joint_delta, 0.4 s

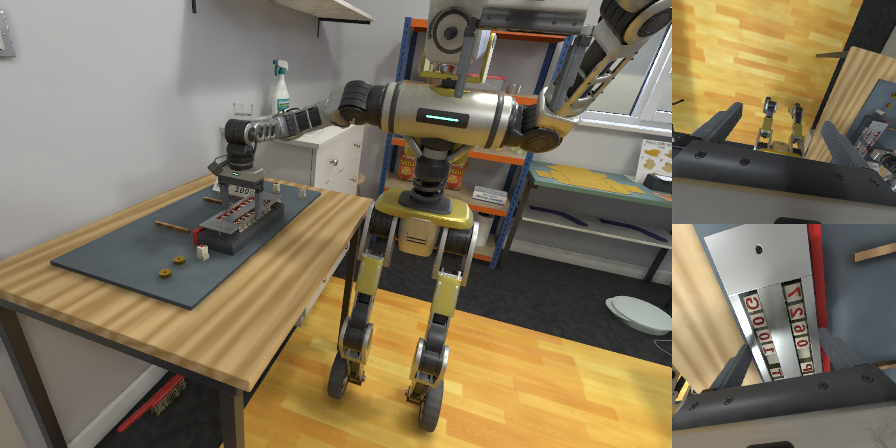R joints -50 54 50 123 -112 97 4, 222 -473 83, 0 0 -100, 0 -100 0, 92. L joints 141 11 -121 63 141 -101 42, 458 83 464, 0 0 -100, 0 -100 0, 110. Torso joints 405. Base. Camera 1000 20 491, -87 -24 -43, -31 95 9

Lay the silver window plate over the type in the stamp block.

R498496482499482481495493 B500500500
